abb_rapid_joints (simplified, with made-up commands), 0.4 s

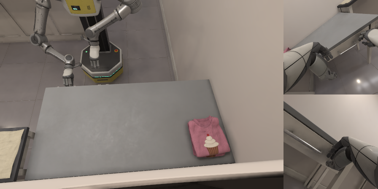R joints 33 32 -64 87 -45 -57 102, 716 -112 723, 70 0 -72, 72 0 70, 11, tips 16 36 134, 25 63 136, 6 64 136, -12 63 131. L joints 98 54 -100 112 -124 59 -85, 597 107 863, 2 -5 -100, -100 0 -2, 53, tips 13 -17 134, 25 -85 135, 7 -85 135, -12 -86 131. Torso joints 624. Base. Camera 1373 390 1844, -44 6 -89, 7 100 3
T_ROB_R: MoveAbsJ [32.7,31.8,-64.3,86.9,-45.0,-56.6,102.2], v10, fine, tool0;
T_ROB_R: g_MoveTo 11.1;
T_ROB_R: Set_thumb [16.2,36.1,134.1];
T_ROB_R: Set_index [24.9,62.8,135.6];
T_ROB_R: Set_middle [5.8,64.1,135.6];
T_ROB_R: Set_ring [-11.6,63.3,131.3];
T_ROB_L: MoveAbsJ [98.1,53.7,-99.9,112.2,-123.7,59.2,-85.1], v10, fine, tool0;
T_ROB_L: g_MoveTo 52.6;
T_ROB_L: Set_thumb [13.0,-16.6,134.1];
T_ROB_L: Set_index [24.8,-85.4,135.4];
T_ROB_L: Set_middle [6.6,-85.4,135.4];
T_ROB_L: Set_ring [-11.5,-85.9,131.4];
Set_torso [623.9];
Set_base [0.0,0.0,0.0];

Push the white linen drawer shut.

T_ROB_R: MoveAbsJ [31.1,33.5,-65.2,92.1,-44.0,-59.6,100.2], v60, fine, tool0;
T_ROB_R: g_MoveTo 19.1;
T_ROB_R: Set_thumb [16.0,32.9,134.0];
T_ROB_R: Set_index [25.0,67.1,135.7];
T_ROB_R: Set_middle [6.1,68.1,135.6];
T_ROB_R: Set_ring [-11.6,67.4,131.4];
T_ROB_L: g_MoveTo 58.3;
T_ROB_L: Set_thumb [12.8,-14.5,134.1];
T_ROB_L: Set_index [24.9,-87.5,135.4];
T_ROB_L: Set_middle [6.6,-87.6,135.4];
T_ROB_L: Set_ring [-11.5,-88.1,131.4];
